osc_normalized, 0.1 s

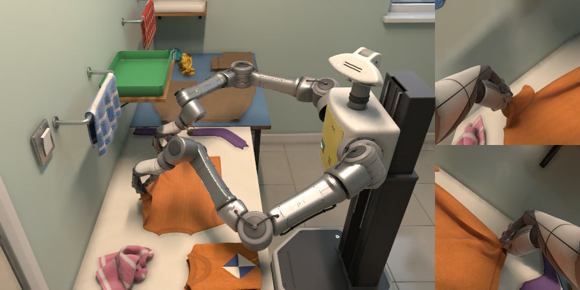R 770 -151 54, 17 0 -99, 99 1 17, 0, tips 19 54 130, 28 59 136, 5 58 135, -11 52 131. L 792 142 110, 18 -1 -98, -98 6 -18, 0, tips 20 -58 129, 23 -65 137, 6 -49 130, -11 -54 131. Base. Camera 537 1149 984, 0 -82 -57, -100 0 -1

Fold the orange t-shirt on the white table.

[-0.020, 0.000, 0.006, 0.001, -0.031, 0.000, 1.00, 0.000, 0.000, 0.000, 0.000, 0.000, 0.000, 0.000, 0.000, 0.000, 0.000, 0.000, 0.000, -0.079, 0.000, 0.008, -0.001, -0.020, 0.020, 1.00, 0.000, 0.000, 0.000, 0.000, 0.000, 0.000, 0.000, 0.000, 0.000, 0.000, 0.000, 0.000, 0.000, 0.000, 0.000]
